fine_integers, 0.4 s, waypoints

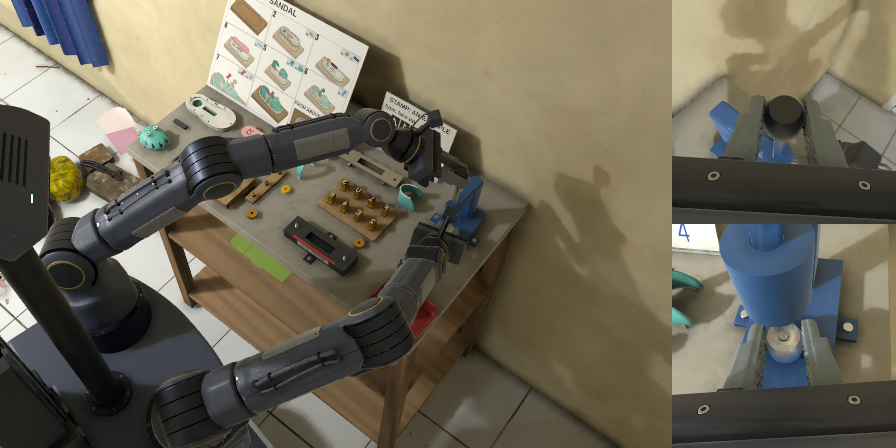R 742 -159 51, 75 34 -57, 41 -91 0, 27. L 744 -158 241, 58 -58 -57, -71 -71 0, 29. Base. Camera -33 -665 1354, 38 43 -82, 76 -65 0
74163,-15938,5115,-25656,-5484,-13409,2669,74444,-15816,24120,23117,-9567,12167,2879,0,0,0

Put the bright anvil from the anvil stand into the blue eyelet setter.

74145,-15917,4723,-25643,-5481,-13420,0,74456,-15815,24132,23101,-9562,12184,0,-3,-2,-3
